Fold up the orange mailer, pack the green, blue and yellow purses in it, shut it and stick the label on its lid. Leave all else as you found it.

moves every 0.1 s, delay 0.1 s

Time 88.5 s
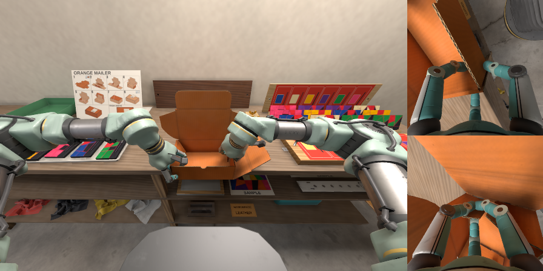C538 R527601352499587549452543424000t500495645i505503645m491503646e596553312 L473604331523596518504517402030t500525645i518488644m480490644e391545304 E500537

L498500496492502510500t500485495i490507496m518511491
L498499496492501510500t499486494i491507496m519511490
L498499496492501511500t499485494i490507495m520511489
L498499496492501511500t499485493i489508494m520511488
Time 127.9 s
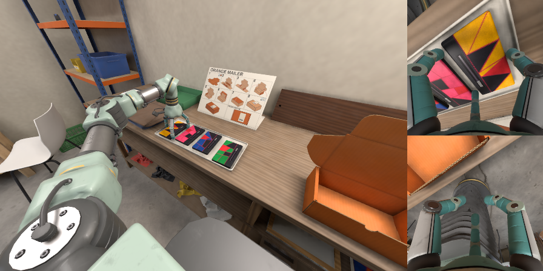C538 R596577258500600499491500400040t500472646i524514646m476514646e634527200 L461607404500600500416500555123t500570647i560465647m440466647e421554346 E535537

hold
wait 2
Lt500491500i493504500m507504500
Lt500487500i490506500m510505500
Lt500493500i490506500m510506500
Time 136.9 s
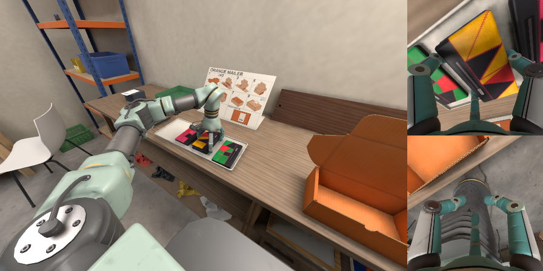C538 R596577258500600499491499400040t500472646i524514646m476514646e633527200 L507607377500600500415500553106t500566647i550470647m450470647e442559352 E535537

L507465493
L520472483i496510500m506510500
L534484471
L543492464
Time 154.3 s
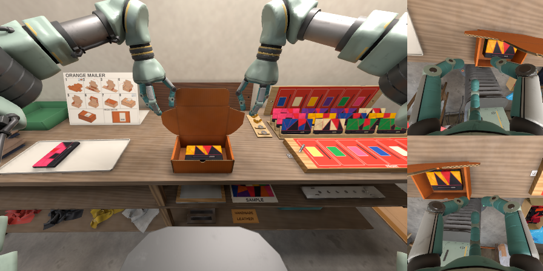C538 R539551358490599498585508448029t500477647i519511646m481511646e589511303 L461551360511599499582491557050t500539646i526485647m474485646e413513306 E500537

R496518546 L499518541501506501500t500489500i496503500m504502500
R498521530 L502521528t500492500i499500500m500501500
R500514515 L502514514t500499499i494503498m506504498
R500504503 Lt500499500i499501500m501501500
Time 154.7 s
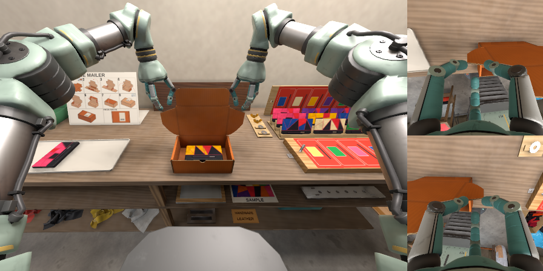C538 R537556372489599498586508450030t500477647i520511646m480512646e572514310 L459556372511599498586491550035t500527646i522487647m478488646e424515310 E500537

Li499501500m501500500
R500499497501500500500 L500499497t500495499i496502498m504502498
Lt500500501i500500501m500500501
Lt500500501i499500500m501500500
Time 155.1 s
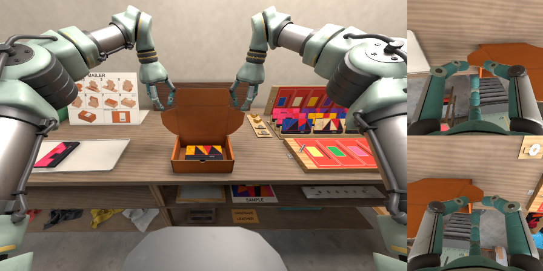C538 R537556373490599499586508450030t500477647i520511646m480512646e572515311 L459556373511599499586491550029t500525646i518490645m482489645e425516311 E500537

Lt500497499i496502499m504502499
Lt500499500i501500500m499500500
L501499497t500496499i497502499m503502499
Lt500500501i503498502m497498502
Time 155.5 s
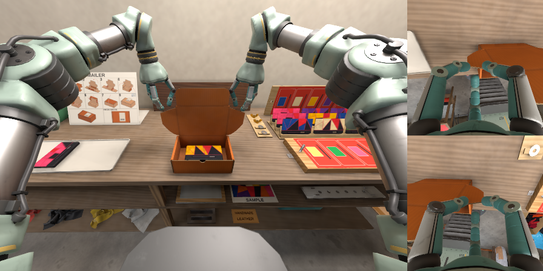C538 R537557373490599499586508450030t500477647i520511646m480512646e572515311 L459557373511599499586491550026t500524646i517490645m483490645e425516311 E500537

Lt500499500i503498501
Lt500500501m497498501
hold
hold
R499504497t500505500i496498500m503498500 L501504498t500495500i496502500m504503500
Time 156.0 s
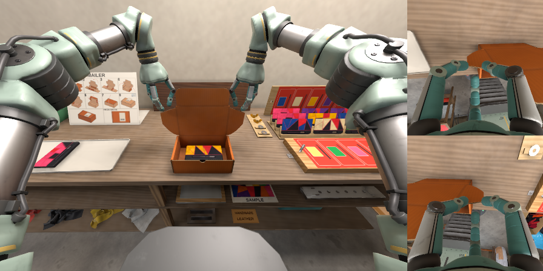C538 R537557373489599499586508450030t500477647i520511646m480512646e572515311 L460557373511599499586491550030t500523647i520488646m480489647e425516311 E500537

R499508497 L501508498500501500500t500494500
R498512497500499500500t500505500 L501512498t500494500
R498513498t500505500i496498500m503498500 L501513498500501499500t500494500i496503500m505502500
R498513498t500505500i496498500m503498500 L502513498500501499500t500494500i496503500m505502500
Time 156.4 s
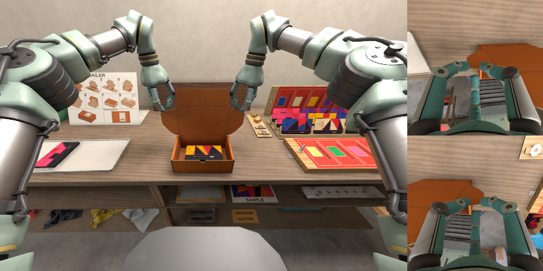C538 R536559373490599499586508450022t500482647i516510646m483510646e573516311 L460559373511599499586491550021t500518647i517490647m484491647e424517311 E500537

R499514498t500505500i496498500m503498500 L502513498500502500500t500494500i496503500m505502500
R499513497t500505500i496498500m504498500 L502513498t500494500i495502500m505503500
R499513497501499501500t500505500i496498500 L502513498t500494500i495502500m505503500
R499509497t500505500i496498500m504498500 L501509498501501500500t500494500i495502500m505503500
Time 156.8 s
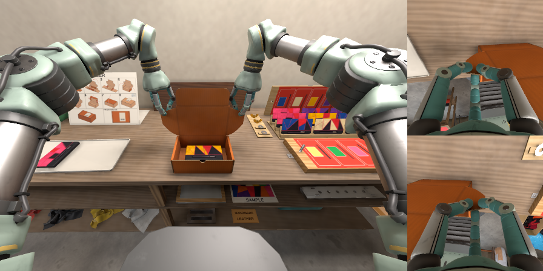C538 R536563373490599498587508451013t500488647i512507646m486508646e575518312 L461564373511599498587491548009t500510647i512493647m489493647e422520312 E500537

Rt500505500i496497500m504498500 L500505497i495503500m500500499
R500502497500500500500t500505500i496497500m504498500 L500503497i495503500
Ri496497500m499500500 L499502497t500497499i495503500
R500501497i495497500m499500500 L500502497t500486492i485509490m518511490
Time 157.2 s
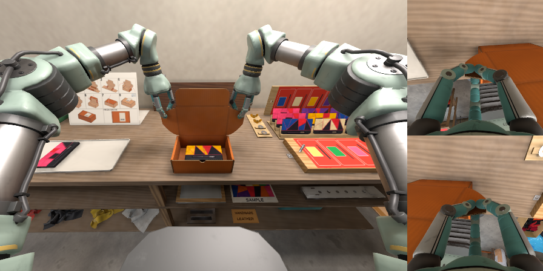C538 R536566373489599499587509452004t500492647i508505647m489507647e577520312 L461566373511599499587491548003t500507648i508495647m489493647e420521312 E500537

R500501496500502500500t500508496i491495495m509494495 L500501496500498500500t500474482i472517474m532519476
R499501492500511500500t500521487i477486481m525485483 L501500493500488500500t500466473i464522459m540523461
R499500488500522499500t500525482i472483473m531482476 L501500488500477500500e489507500
R498499485500531499500 L502499485500469500500t500468474i465521462
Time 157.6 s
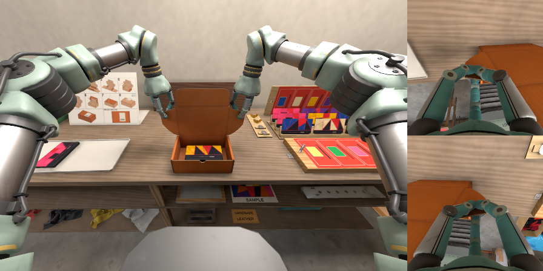C538 R536566372489599499586509449000t500494647i506504647m490506646e578520312 L461567372511599499586491550000t500504646i505496646m491495646e419522312 E500537

R497498484500535499500t500524482i472483474m529483475 L503499483500465500500
R495498484500536500500m529482475 L505499484500464500500
R493498485500536500500t500527480i468481469m531480471 L507499484500463500500i465521461
R491498486500536500500t500529477i465480464m533477466 L509499485500463500500m537524462
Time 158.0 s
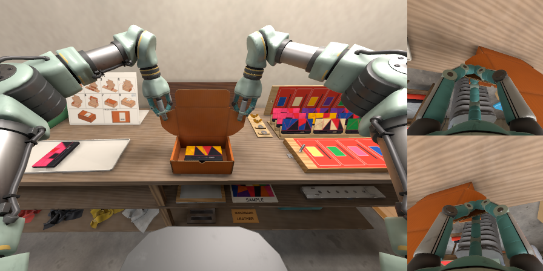C538 R535566368490599503562508422000t500496646i506503646m492507645e583520310 L461567368510599504562491578000t500504646i506496646m492494646e413523310 E500537

R489498486500536500500t500530475i464479461m534476464 L510498486500463500500
R487498487500537500500 L512498487499464500500
R486498489500537500500i464479462 L513499489499464500500
R486498490500536500500 L515499489500464500500
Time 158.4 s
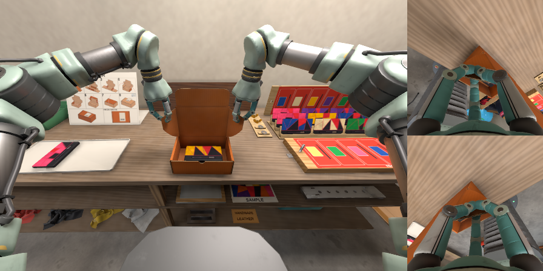C538 R533566364493599507526509404000t500496646i506504646m492506645e585520309 L463566364508599507525491596000t500504646i506496646m492494646e411524310 E500537

R485498491500536500500i465479462 L515499491500464500500
R485498492500536500500 L516499492500464500500
R484498494500536500500m536478464 L516499494500464500500
R484499495500536500500 L516500495500464500500
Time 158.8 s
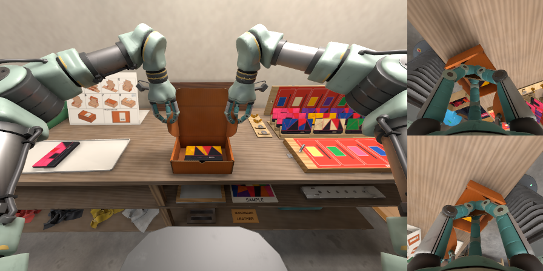C538 R529566361496600509485509402000t500496646i505504646m492506645e584519310 L467566361504599510485491598000t500504646i505496646m492494646e413524311 E500537

R484499495501534500500 L515500495501466500500e516505508
R489503489507524500500 L511504490508475500500e502511505
R493507483515513500500 L507508483515486499500
R497511477521504500500 L503512478522495500500
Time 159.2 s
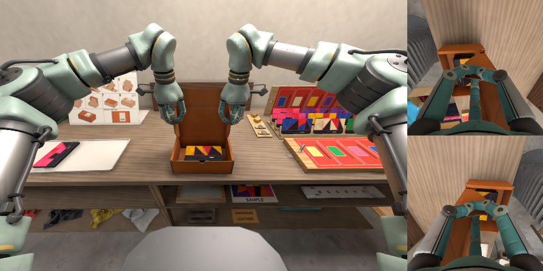C538 R525567360500599512449510415000t500496646i505504645m492506645e580519311 L471566360500599512449490585000t500504646i505496646m492494646e416525312 E500537

R498513475524500501500e529516495 L501514476524500500500
R499515476525499500500 L501516477525502500500
R499517478525498500500 L501517478524502500500
R500519480525497499500 L500519480524503501500
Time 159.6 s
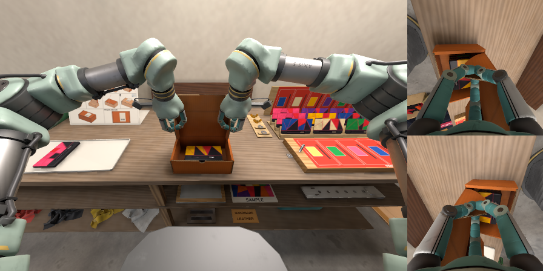C537 R524570354501593536446531422000t500496646i505504645m492505645e590523309 L472570353499593537446469578000t500504646i505496646m492495646e407530311 E500537

R501520481524495498500 L499520481524504502500
R502521483524494497500 L499521483524506503500
R502521484522494496500 L499520484523506504500e493499497
R501515489516495497500 L499515488516505503500e498497498
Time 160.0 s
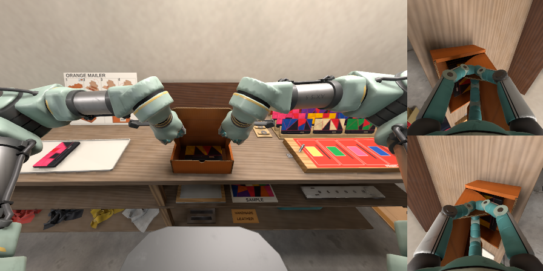C537 R525576348501580560449552432000t500496646i505504645m492506645e594525308 L471576348499580561449448568000t500504646i505496646m492495646e402534310 E500537

R500508493 Le500494498
hold
R499501499
hold
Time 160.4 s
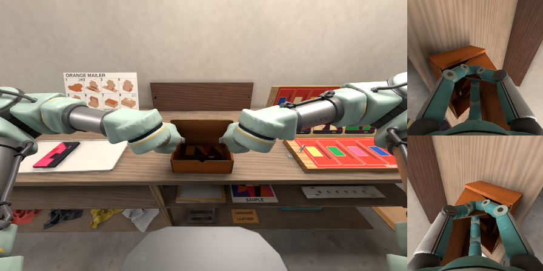C538 R525579345500571571453562438000t500496646i505504645m492506645e594526308 L471580345500570571452438562000t500504646i505496646m492495646e402533309 E500537

hold
Lt500474479i470519468m534520468
L501498499t500497493i491506488m513508488
Lt500523500i519490500m484491500
L501497499t500535501i530483502m473484501
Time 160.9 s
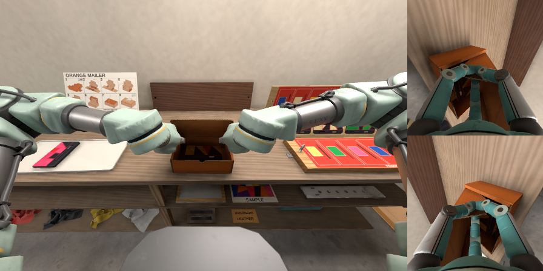C538 R525579345500570571453562438000t500496646i505504645m491505645e594526308 L471580345500570571452438562000t500507645i506497644m491496645e402533309 E500537

L500496498t500537502i529482504m470482502
Lt500522500i521487501m481489501
L499497498t500506500i508495500m493496500
Lt500499500
